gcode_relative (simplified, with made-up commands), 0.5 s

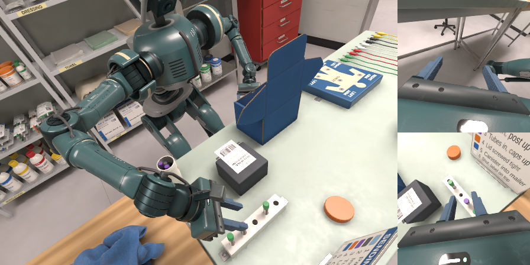R 589 -377 935, 47 48 -74, 71 -70 0, 36. L 266 203 707, 45 -79 -42, -87 -50 0, 94. Base. Camera 723 -526 1414, -56 45 -70, 75 63 -20

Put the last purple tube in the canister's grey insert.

T1 G91 G1 X7.4 Y4.4 Z-39.9 A0.0 B0.0 C0.0 S29.7
